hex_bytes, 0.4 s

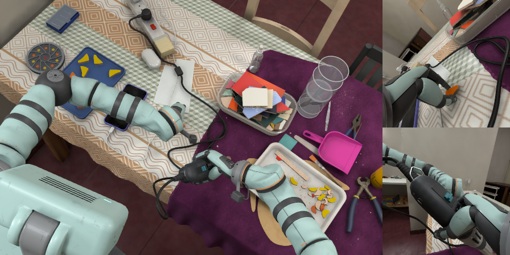R 71 1004 365, -71 69 -14, -41 -24 88, 15, tips 9 13 106, 16 45 102, 4 37 94. L 34 1141 569, 0 100 0, -24 0 -97, 6, tips 13 -26 105, 13 -54 105, 6 -37 57. Base. Camera 1155, 6 90 44, 100 -7 0

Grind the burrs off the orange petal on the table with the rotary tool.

800800800800800800FF2800800800800800800800800800801825803801801E09FFF800800800800800800800800800800800800
